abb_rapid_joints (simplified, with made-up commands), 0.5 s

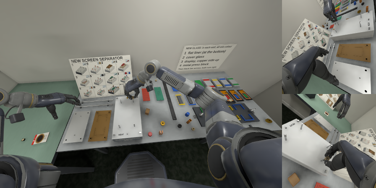R joints 25 68 -74 84 88 -73 -38, 472 10 136, 0 0 -100, 1 100 0, 9, tips 15 33 124, 24 56 126, 6 57 125, -10 43 56, -22 42 51. L joints 87 58 -61 101 88 -96 -44, 391 360 173, 0 0 -100, -64 77 0, 96, tips 15 12 123, 21 -106 124, 4 -106 125, -13 -107 122, -28 -104 102. Torso joints 568. Base. Head -6 52. Camera 108 -6 623, 62 -6 -78, -10 -99 0
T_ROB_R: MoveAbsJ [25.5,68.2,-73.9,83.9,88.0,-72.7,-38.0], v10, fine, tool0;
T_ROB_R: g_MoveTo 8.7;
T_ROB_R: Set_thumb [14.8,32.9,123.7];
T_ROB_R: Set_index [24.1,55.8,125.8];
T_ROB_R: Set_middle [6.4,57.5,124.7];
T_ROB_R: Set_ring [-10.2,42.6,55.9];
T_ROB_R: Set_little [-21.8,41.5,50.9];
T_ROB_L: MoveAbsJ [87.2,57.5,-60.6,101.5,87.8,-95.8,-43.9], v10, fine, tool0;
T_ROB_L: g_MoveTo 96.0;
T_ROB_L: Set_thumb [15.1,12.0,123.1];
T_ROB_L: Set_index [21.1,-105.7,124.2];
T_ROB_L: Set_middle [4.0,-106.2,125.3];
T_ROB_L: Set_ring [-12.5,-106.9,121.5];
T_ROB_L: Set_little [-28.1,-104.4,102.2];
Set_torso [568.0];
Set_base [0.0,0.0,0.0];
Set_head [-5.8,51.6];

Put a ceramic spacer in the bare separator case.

T_ROB_R: MoveAbsJ [25.6,67.5,-74.0,83.7,88.0,-72.4,-38.5], v10, fine, tool0;
T_ROB_R: g_MoveTo 0.0;
T_ROB_R: Set_thumb [16.7,44.0,120.4];
T_ROB_R: Set_index [22.2,48.6,123.2];
T_ROB_R: Set_middle [6.1,54.3,123.3];
T_ROB_R: Set_ring [-10.4,42.8,55.8];
T_ROB_R: Set_little [-21.3,41.2,51.2];
T_ROB_L: MoveAbsJ [87.2,57.4,-60.7,101.5,87.7,-95.8,-43.9], v10, fine, tool0;
Set_base [-0.2,0.0,0.0];
